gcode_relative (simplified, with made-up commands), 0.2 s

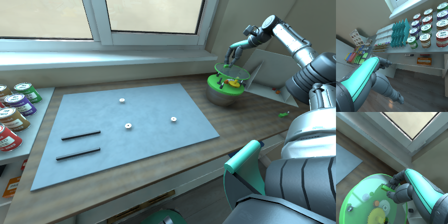R 501 -723 209, 0 3 -100, 97 -24 -1, 6, tips 15 35 124, 25 56 125, 7 57 125, -10 43 56, -22 41 51. L 389 428 212, 0 0 -100, -86 -51 0, 96, tips 15 12 123, 21 -106 124, 4 -106 125, -13 -107 122, -28 -104 102. Base. Head -35 35. Camera 160 -50 450, 54 -47 -70, -56 -82 11

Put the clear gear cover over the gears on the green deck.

T1 G91 G1 X-0.6 Y0.3 Z-3.8 A0.0 B0.0 C0.0 S0.0
